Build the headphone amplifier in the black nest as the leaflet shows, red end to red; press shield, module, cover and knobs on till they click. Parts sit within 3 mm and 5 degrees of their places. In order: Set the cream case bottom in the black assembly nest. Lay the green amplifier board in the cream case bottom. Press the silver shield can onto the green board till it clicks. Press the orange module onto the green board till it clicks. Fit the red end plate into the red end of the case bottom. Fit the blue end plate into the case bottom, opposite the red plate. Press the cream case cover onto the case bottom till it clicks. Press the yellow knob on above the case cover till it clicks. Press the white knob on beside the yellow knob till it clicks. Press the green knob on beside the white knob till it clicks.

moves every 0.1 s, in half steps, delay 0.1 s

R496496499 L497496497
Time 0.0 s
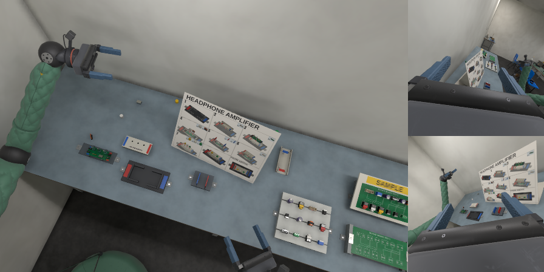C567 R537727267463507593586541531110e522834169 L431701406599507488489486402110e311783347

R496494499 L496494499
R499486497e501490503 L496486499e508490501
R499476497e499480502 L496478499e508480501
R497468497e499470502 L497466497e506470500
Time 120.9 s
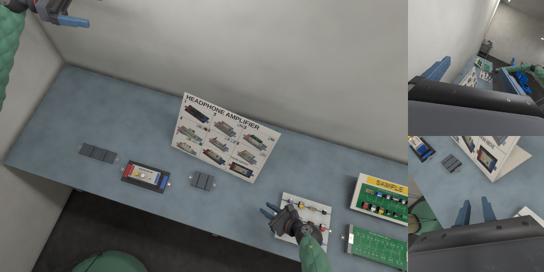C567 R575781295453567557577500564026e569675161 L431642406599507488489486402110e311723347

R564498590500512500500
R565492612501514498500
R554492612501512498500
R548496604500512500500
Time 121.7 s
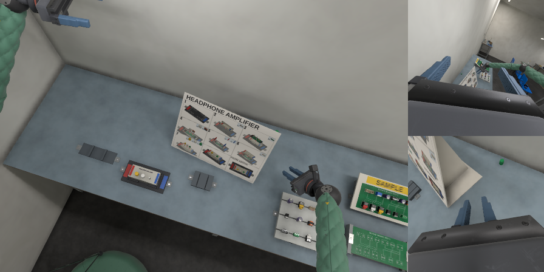C567 R602781335462566565586501550026e571689196 L431642406599507488489486402110e311723347

R546496605501512498500e470540642
R544496604503512499503e461544649
R533498607503516499500
R516496607501522498511
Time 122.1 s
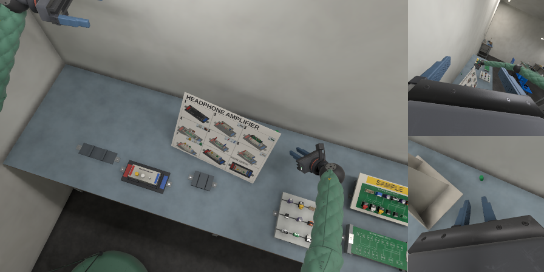C567 R613781358468566568590500543026e566695220 L431642406599507488489486402110e310723347

R478496600501528498500
R450498582503530499500
R456496548503520499500
R480494514
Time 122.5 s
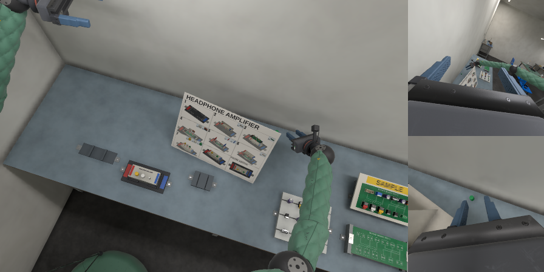C567 R611781379480565573597500526037e562697235 L431642406599507488489486402110e310723347

R498494499500502500500
R496498499
R493500502500502500506
R475516517500508500500
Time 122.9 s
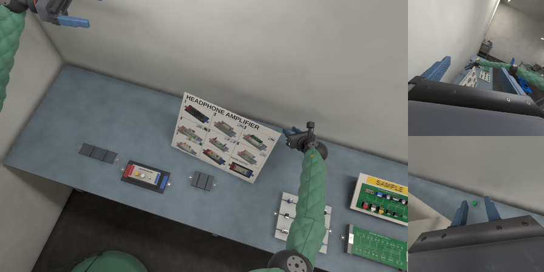C567 R609781381483565574597500523037e561697236 L431642405599507488489486402110e310723347

R460536530502514501500
R466548524503512499500
R482552510501508498500
R494546500
